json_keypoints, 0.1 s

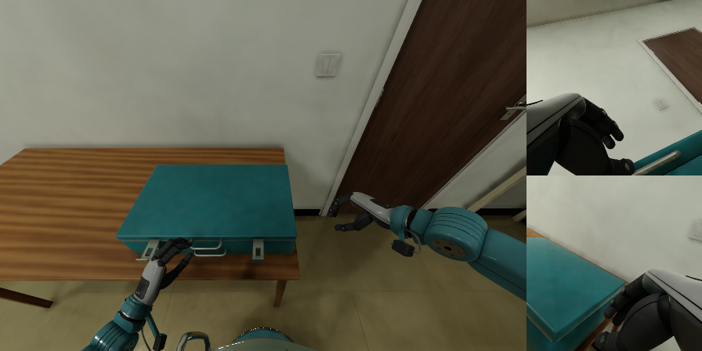R 388 -195 240, 8 48 -87, 95 24 22, 21, tips 15 29 125, 21 64 126, 4 64 125. L 337 212 160, 79 -50 -36, -41 1 -91, 26, tips 15 -26 124, 21 -67 125, 4 -67 125. Base. Head 0 46. Camera 126 0 677, 70 0 -72, 0 -100 0
{"right": {"points": [378.1, -252.4, 345.2, 368.6, -199.9, 235.9, 406.9, -190.1, 244.7], "thumb": [15.1, 28.7, 124.9], "index": [21.0, 64.2, 125.6], "middle": [4.4, 64.4, 125.0]}, "left": {"points": [242.9, 272.5, 203.3, 327.6, 212.3, 139.1, 346.6, 212.0, 180.9], "thumb": [15.2, -26.3, 124.4], "index": [21.3, -67.2, 125.2], "middle": [3.8, -67.3, 125.5]}, "base": [0.0, 0.0, 0.000], "head": [0.000, 0.797]}

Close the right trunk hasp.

{"right": {"points": [376.7, -237.1, 341.5, 377.1, -191.9, 228.4, 415.9, -184.1, 239.2], "thumb": [15.1, 29.0, 124.3], "index": [21.0, 64.6, 125.9], "middle": [4.4, 64.0, 124.8]}, "left": {"points": [246.8, 269.5, 232.6, 326.2, 216.2, 156.6, 350.2, 216.1, 195.6], "thumb": [15.5, -26.6, 124.3], "index": [21.2, -67.2, 125.2], "middle": [3.8, -67.1, 125.4]}, "base": [0.2, 0.2, 0.000], "head": [0.000, 0.796]}
